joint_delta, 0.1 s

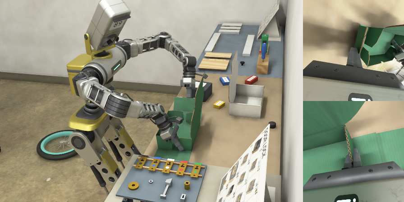R joints 95 40 -125 116 -138 58 -84, 468 -159 19, 52 1 -85, 3 -100 0, 2. L joints 86 61 -97 109 -79 59 -135, 427 182 85, 7 -44 -90, 1 -90 44, 0. Torso joints 379. Base. Camera 836 -1519 989, -31 84 -46, 95 31 -6

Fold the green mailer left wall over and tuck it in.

R488496497491486493505498 L521483503520478496544515 B500500500
